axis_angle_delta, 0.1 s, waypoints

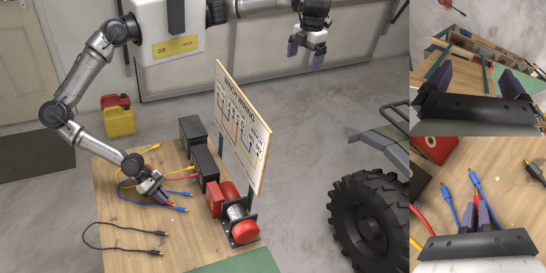R 510 -282 24, 66 37 -65, 48 -88 0, 8. L 578 225 507, 3 -2 -100, 100 5 3, 94. Base. Camera 1232 -548 1026, -63 39 -67, 51 86 1

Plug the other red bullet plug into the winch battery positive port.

right position: -0.1 0.1 0.8; rotation: -0.25 0.66 0.71 0.3; gripper: 0.0
left position: 0.0 0.0 0.0
base: 0.0 0.0 0.0
